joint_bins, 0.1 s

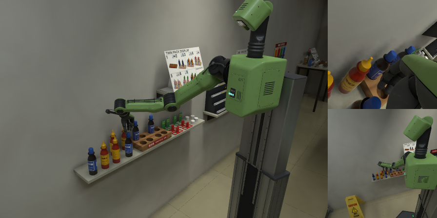R joints 29 39 56 -105 103, 418 -579 183, -4 6 -100, -64 -77 -2, 41, tips 15 18 124, 23 75 125, 6 75 125, -10 40 66. Torso joints 896. Base. Camera 845 717 844, -43 -83 -36, -89 46 2

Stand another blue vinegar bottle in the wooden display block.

128 127 125 131 129 106 129 130 128 128 126 128 128 126 128 128 128 128 128 128 128 128
